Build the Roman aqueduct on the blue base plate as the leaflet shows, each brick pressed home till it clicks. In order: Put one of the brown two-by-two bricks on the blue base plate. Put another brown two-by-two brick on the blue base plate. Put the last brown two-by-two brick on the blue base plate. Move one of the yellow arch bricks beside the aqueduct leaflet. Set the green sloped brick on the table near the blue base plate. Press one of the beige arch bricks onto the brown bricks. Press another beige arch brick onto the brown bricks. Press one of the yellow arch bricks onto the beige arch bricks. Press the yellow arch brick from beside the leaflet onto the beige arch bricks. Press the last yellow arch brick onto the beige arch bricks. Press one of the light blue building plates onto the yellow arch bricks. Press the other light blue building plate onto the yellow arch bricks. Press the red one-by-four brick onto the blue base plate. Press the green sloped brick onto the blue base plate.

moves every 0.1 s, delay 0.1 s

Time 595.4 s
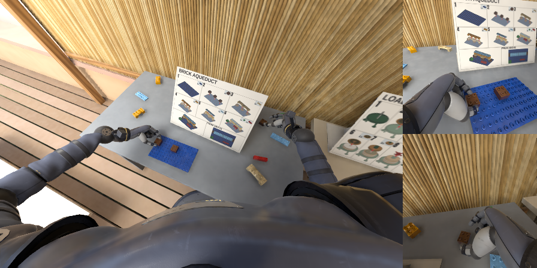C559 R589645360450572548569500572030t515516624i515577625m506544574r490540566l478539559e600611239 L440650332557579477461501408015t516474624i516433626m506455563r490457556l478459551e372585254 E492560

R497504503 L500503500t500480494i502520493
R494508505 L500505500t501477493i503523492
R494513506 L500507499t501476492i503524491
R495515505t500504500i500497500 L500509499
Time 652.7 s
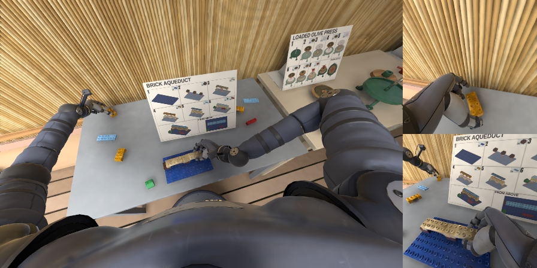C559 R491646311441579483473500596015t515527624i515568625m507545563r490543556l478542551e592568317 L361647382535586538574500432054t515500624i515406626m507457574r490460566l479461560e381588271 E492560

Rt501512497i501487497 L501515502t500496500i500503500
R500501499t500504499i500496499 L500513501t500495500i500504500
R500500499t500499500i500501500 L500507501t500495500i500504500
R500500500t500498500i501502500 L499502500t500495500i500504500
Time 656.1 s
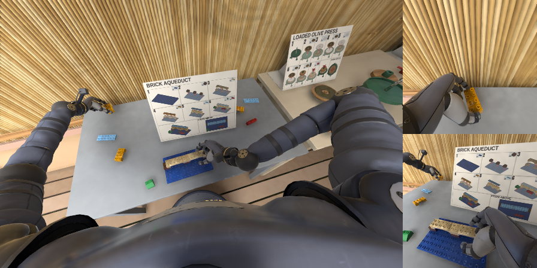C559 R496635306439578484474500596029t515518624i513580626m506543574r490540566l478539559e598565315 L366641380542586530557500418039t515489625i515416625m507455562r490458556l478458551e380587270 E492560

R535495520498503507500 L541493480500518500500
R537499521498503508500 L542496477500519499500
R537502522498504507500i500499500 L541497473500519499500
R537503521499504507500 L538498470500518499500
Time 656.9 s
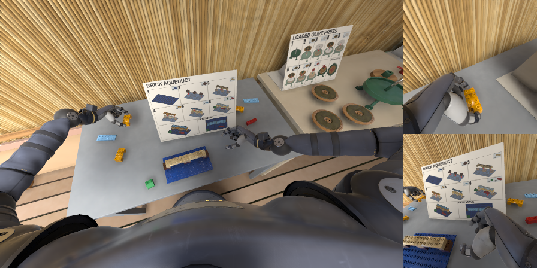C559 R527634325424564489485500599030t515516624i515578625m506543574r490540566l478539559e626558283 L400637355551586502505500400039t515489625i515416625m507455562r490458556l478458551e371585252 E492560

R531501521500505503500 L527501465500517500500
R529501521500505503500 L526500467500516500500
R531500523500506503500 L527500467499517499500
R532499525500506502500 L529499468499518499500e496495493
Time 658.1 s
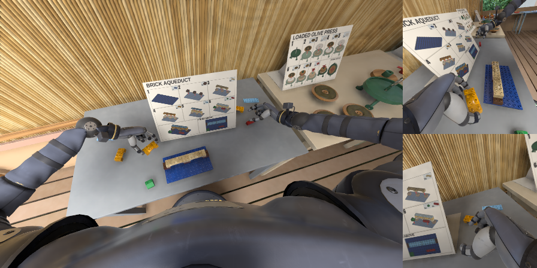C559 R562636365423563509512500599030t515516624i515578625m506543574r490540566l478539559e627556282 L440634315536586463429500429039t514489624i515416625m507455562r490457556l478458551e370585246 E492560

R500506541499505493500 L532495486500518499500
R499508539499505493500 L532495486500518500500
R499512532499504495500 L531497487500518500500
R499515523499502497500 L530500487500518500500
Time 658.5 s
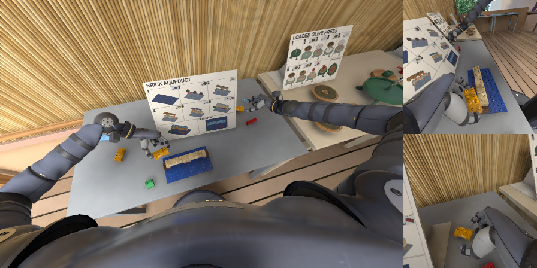C559 R563639382430570513519500598030t515516624i515578625m506543574r490540566l478539559e621559293 L454632309525586455413500452039t514489624i515416625m507455562r490457556l478458551e375590254 E492560

R500515511500501498500 L527506488500515500500
R501511503 L520512491500511500500
R501507499 L510515495500506500500
L502514498
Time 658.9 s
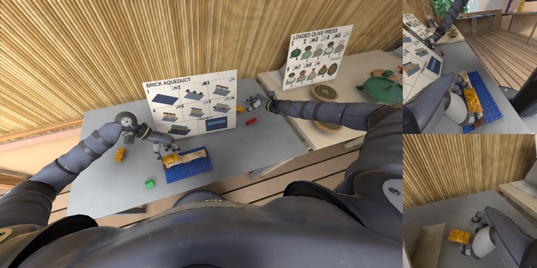C559 R562645387432572514520500598030t515516624i515578625m506543574r490540566l478539559e616562299 L463636304515586451404500471039t514489624i515416625m507455562r490457556l478458551e382596262 E492560

L500508500
hold
L500500500
hold
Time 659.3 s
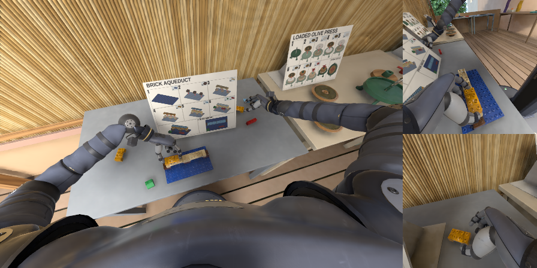C559 R563645387432572514521500598030t515516624i515578625m506543574r490540566l478539559e616563299 L464639304515586451404500471039t514489624i515416625m507455562r490457556l478458551e384597262 E492560

hold
hold
L500499499
L500499499
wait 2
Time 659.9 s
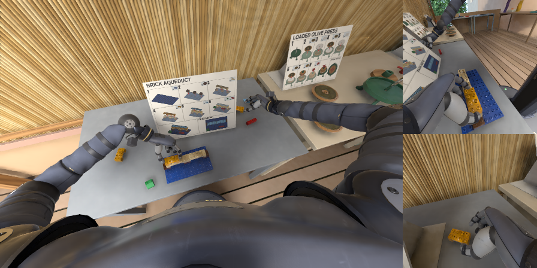C559 R562645387432572514521500598030t515516624i515578625m506543574r490540566l478539559e616563299 L464638304515586451404500471039t514489624i515416625m507455562r490457556l478458551e384597262 E492560

L499502499
L498504499500499500500
L499504500
L500504500
hold
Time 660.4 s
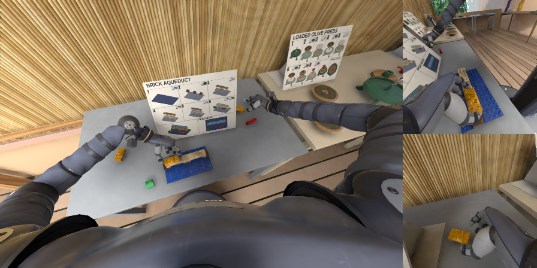C559 R562645387432572514521500598030t515516624i515578625m506543574r490540566l478539559e616563299 L463640303515586451405500470039t514489624i515416625m507455562r490457556l478458551e383597261 E492560

hold
R491504502500501500500 L500503500
R482508504 L500504500
R482513503
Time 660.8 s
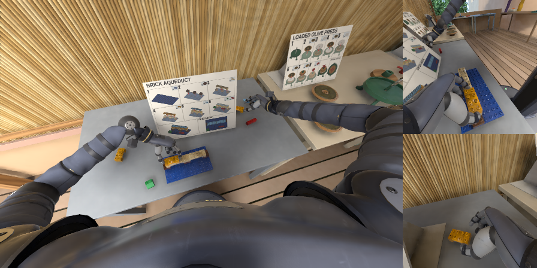C559 R561646387432572515521500598030t515516624i515578625m506543574r490540566l478539559e615565299 L463640304515586451405500470039t514489625i515416625m507455562r490457556l478458551e384598261 E492560

R486515504t500504500i500496500 Lt500486498i501513499
R492512502t500505500i500495500 L500502499t500495500i500504500
R498507501i500495500 L500500499t500501500i500499500
R500503500t500504500i500495500 Lt500502500i500498500
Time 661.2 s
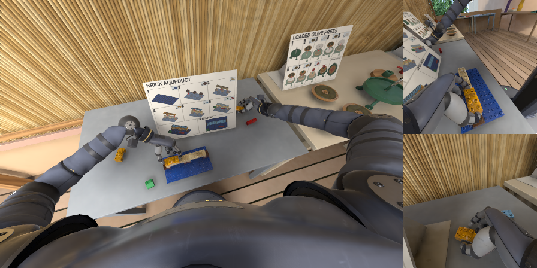C559 R555652389432572515521500598026t515518624i515575625m506543574r490540566l478539559e612573299 L463640304515586451405500470039t515490624i515416625m507455562r490457556l478458551e384598261 E492560

Rt500503500i500495500 Lt500503500i500497500
Rt500503500i500495500 Lt500504500i500496500
Rt500503500i500495500 L500498500t500505500i500496500m500501505r500502503l500502504
Rt500503500i500495500 L500489500m500502507r500503504l500501503
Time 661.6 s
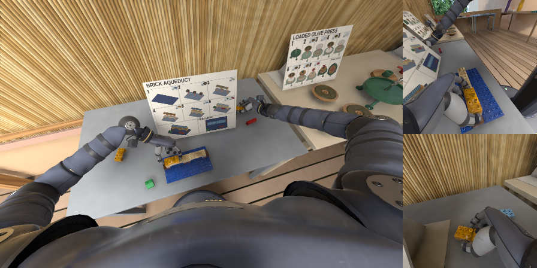C559 R555652389432572515521500598019t515522624i515570626m506543574r490540566l478539559e612574299 L463640303515586451405500470045t515493624i515412625m507455562r490457556l478458551e384598261 E492560

Rt500504500i500494500 L498481500t500502500m500501508r500501505l501502506
Rt500503500i500496499 L488486497m500500506r500501503l500500503
Rt501509498i501490497m500500498r500500498l500500498 L478494493m500500504l500500503
Rt501516496i502484495m500500497r500500497l501500497 L476498493m500500503r500500502l500500502
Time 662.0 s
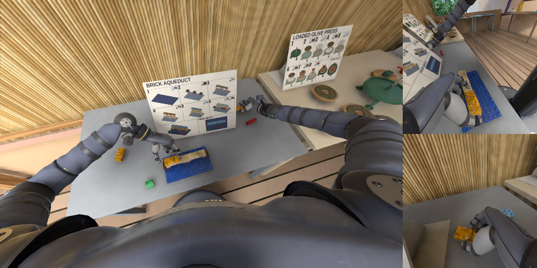C559 R554652389432572515521500598017t515523624i515567626m506543574r490540566l478539559e611574299 L461635303515586451405500470049t515497624i515410625m507456571r490459561l478460556e381595260 E492560

Rt501517495i502484495 L481501494r500500502
Rt501518495i502483495m500500497r500500497l501501497 L490506497r500500502
Ri503483495m500500497r500500497 L497511499r500500502l501500501
Rm500500497l500500498 L500515500r500500502
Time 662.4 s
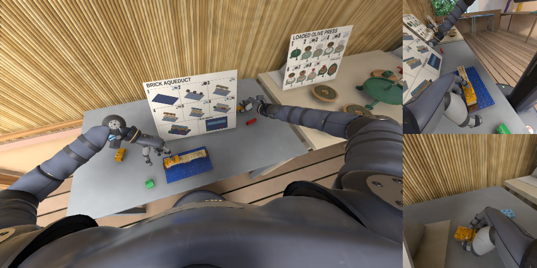C559 R555652389432572515521500598015t515525624i515566625m506543571r490540562l479540556e612574299 L453636301515586451405500470049t515497624i515410625m507457574r490460564l478460558e377592255 E492560

Rm500500497r500500497l500500498 L500515500r500500502l500501501
R500500500 L499513499l500501501
Rt502517496m500500497r500501497l500501498
hold
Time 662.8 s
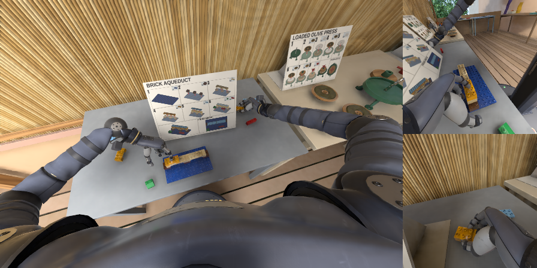C559 R555652389432572515521500598015t514525624i516566625m506543567r491540559l479540553e612574299 L453639302518586452405503470048t515497624i518411625m507456574r490460566l478461560e378594255 E492560

Rm500500497l500501498 Li497498500
Rm500501498r499501499 Li496498500
hold
Li495497500
R500501502m500501499r500502499
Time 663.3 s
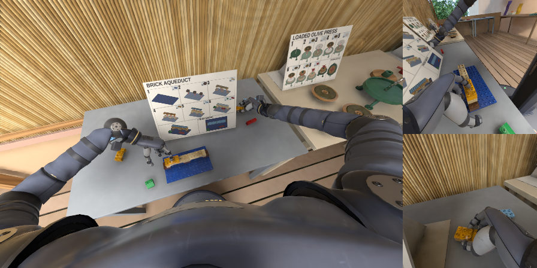C559 R555652389432572515521500598015t515525624i516566625m506544563r490542557l478541551e612574299 L453639302518586452405504470048t515497624i518411625m507456574r490460566l479461560e378594255 E492560

L500510497498500504500
Li494497500
L501510498
Li493497499
R500496501 L500506498i493496499e499497504
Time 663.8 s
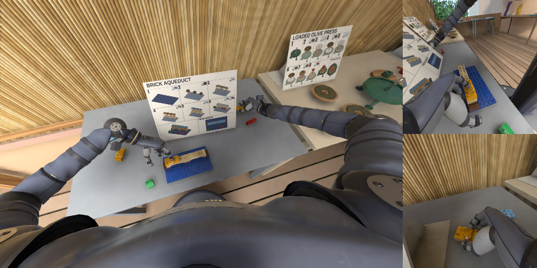C559 R555652389432572515521500598016t515525624i516566625m506545562r490543556l478541551e611574300 L453639302519586452405504470048t515497624i517411626m507456574r490460566l479461560e378594255 E492560

R500487501500498500500 L500498498i492496498
R502477498500496500500 L499488500
R504468491500495500500 L498477501499498503500i497498499
R509467478500494499500 L493474500500494502500t500492500i502506500
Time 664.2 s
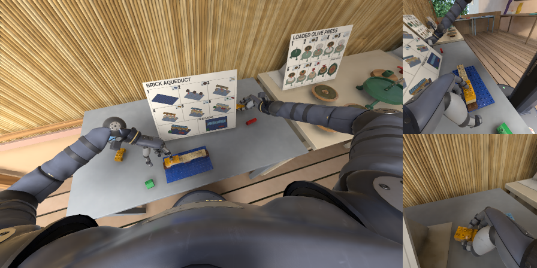C559 R555646388432572513518500598016t515525624i516566625m506545562r490543556l478541551e613567300 L453636300517585451405501470050t515497624i512408625m507456574r490460566l479461560e376592255 E492560

R515473464499494499500 L485479501501489501500t500488500i503512501
R515480455499495500500 L479486502501484500500t500489500i503512501
R511485452500495500500 L477492503500482500500t500499500i502503500
R502490455500496499500 L478495503500484501500t500494499i501507499m500500498r500500498l500500498
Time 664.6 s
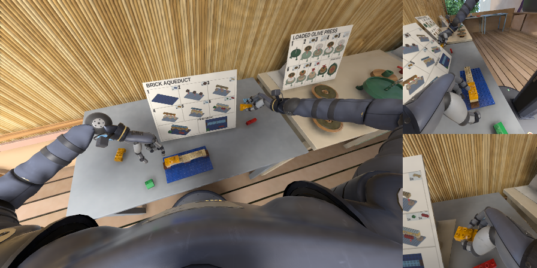C559 R560634374432573508511500599016t515525624i516566625m506545562r490543556l478541551e623552292 L447627302523586455411500455034t515487624i514418626m507456574r490460566l479461560e370585249 E492560

R490494464499496500500t503517496 L482497503501487500500t500502500i500501500m499500500r499500500l501500500
R484497470499496500500 L485498503501488500500t501494500i501508500m500500499r500500499l500500499
R480498474500497500500 L485499503500489501500t500499500i500502500m500500501r500500501l500500501
R478499477500498499500 L485499502500489501500t500499500i500500499
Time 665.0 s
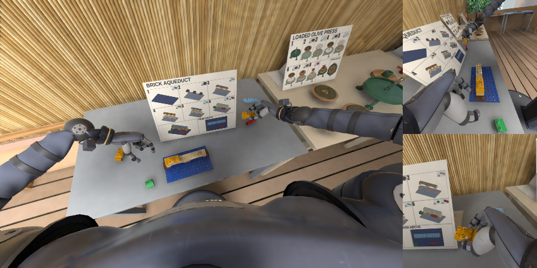C559 R559631359432573504506500600016t515525624i516566625m506545562r490543556l478541551e629552279 L440626303531587461421500438031t515485624i515421625m506457573r490460565l479461559e365577240 E492560

R475499480500498500500 L486499501500489500500i500497500
R472499482500498500500 L486498501501488500500
R464500481500497500500 L483499502501486501500t500501500
R456501479500497500500 L480499503500484501500
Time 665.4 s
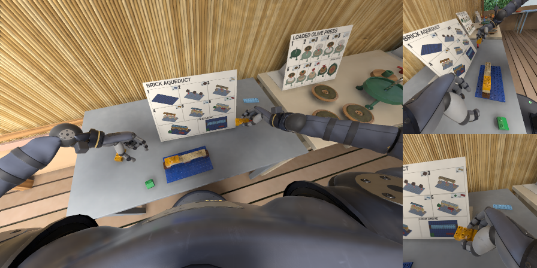C559 R547630348432574501502500600016t516525624i516566625m506545562r490543556l478541551e630558274 L433625304537587468435500424029t515484624i515422625m506456574r490460566l478461560e362569234 E492560

R452502478500497500500 L480499503500482501500
R452502478500497500500 L481499501501482501500
R453501478500497500500e485526515 L482499501501482501500
R453501477500496501500 L483500501500482501500
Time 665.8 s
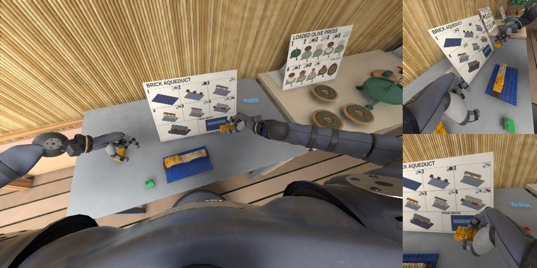C559 R527631339433574498497500600016t516525624i516566625m506545562r490543556l478541551e626570277 L424624306543588480458500409030t515484624i515422625m506456574r490460566l478461560e359555228 E492560

R453500477500495501500 L484501501500482501500
R455501475500494500500 L485501500500482501500
R462500476500494500500 L487501499500484501500
R468499478500494501500 L490500500500487501500
